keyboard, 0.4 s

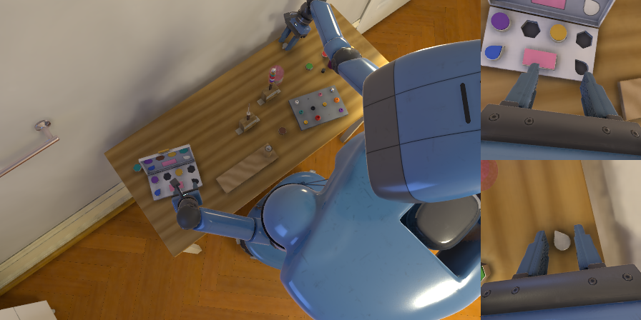R 204 1284 897, -43 86 -28, -54 0 84, 38. L -190 1247 249, -18 82 55, 95 0 31, 60. Base. Camera 2089, 1 96 28, 100 -1 0

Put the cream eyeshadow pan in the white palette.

R> a1 f2 s1 x23
